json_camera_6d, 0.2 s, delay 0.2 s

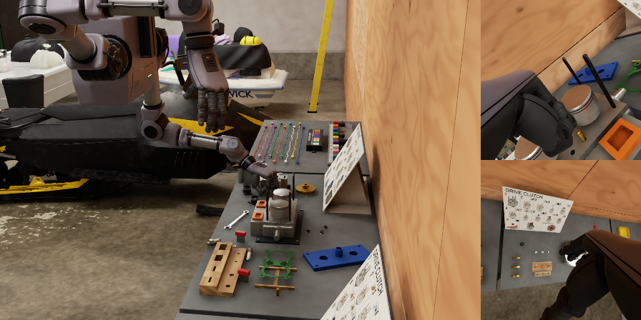R -84 -112 1224, -33 75 57, 62 63 -46, 96, tips 15 -12 123, 26 105 124, 5 106 125, -16 106 122, -40 102 103. L 113 136 2074, 29 95 10, -82 19 55, 0, tips 30 -45 85, 20 -37 120, 5 -43 74, -11 -40 66, -27 -38 60. Base. Camera 1753, -2 -94 -33
{"right": {"position": [-0.084, -0.112, 1.224], "rotation": [0.706, -0.206, 0.678, 0.624, 0.632, -0.459], "gripper": 0.096, "thumb": [0.015, -0.012, 0.123], "index": [0.026, 0.105, 0.124], "middle": [0.005, 0.106, 0.125], "ring": [-0.016, 0.106, 0.122], "little": [-0.040, 0.102, 0.103]}, "left": {"position": [0.113, 0.136, 2.074], "rotation": [-0.501, 0.244, -0.830, -0.815, 0.189, 0.547], "gripper": 0.000, "thumb": [0.030, -0.045, 0.085], "index": [0.020, -0.037, 0.120], "middle": [0.005, -0.043, 0.074], "ring": [-0.011, -0.040, 0.066], "little": [-0.027, -0.038, 0.060]}, "base": [0.000, 0.000, 0.000]}

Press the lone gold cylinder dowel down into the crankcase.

{"right": {"position": [-0.084, -0.112, 1.224], "rotation": [0.706, -0.206, 0.677, 0.624, 0.632, -0.459], "gripper": 0.096, "thumb": [0.015, -0.012, 0.123], "index": [0.026, 0.105, 0.124], "middle": [0.005, 0.106, 0.125], "ring": [-0.016, 0.106, 0.122], "little": [-0.040, 0.102, 0.103]}, "left": {"position": [0.113, 0.160, 2.083], "rotation": [-0.501, 0.244, -0.831, -0.816, 0.188, 0.547], "gripper": 0.000, "thumb": [0.024, -0.042, 0.082], "index": [0.020, -0.045, 0.123], "middle": [0.005, -0.043, 0.074], "ring": [-0.011, -0.040, 0.067], "little": [-0.027, -0.037, 0.060]}, "base": [0.000, 0.000, 0.000]}
